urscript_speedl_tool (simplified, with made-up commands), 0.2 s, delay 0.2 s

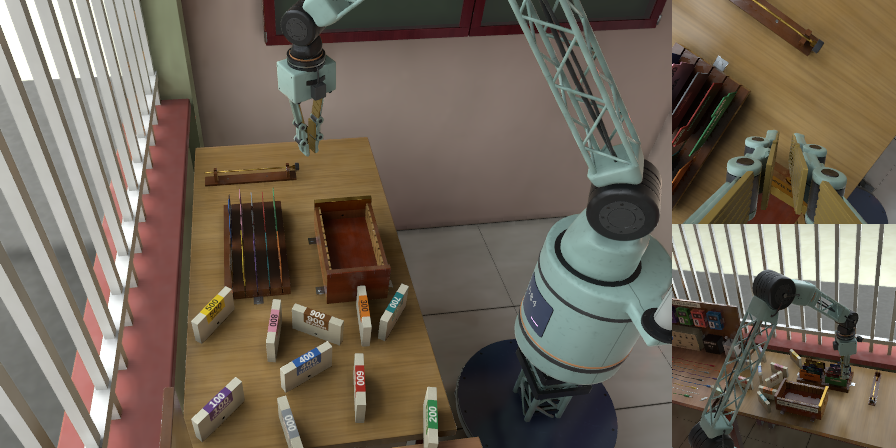R -49 932 1277, 2 100 1, 82 -2 56, 14. Base. Camera 1156, 2 69 72, 100 -2 0

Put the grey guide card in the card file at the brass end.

speedl(in_tool([-0.071, -0.238, 0.023, 0.00, 0.01, 0.66]), a=5)
rq_move(235)
set_base([0.000, 0.000, 0.00])
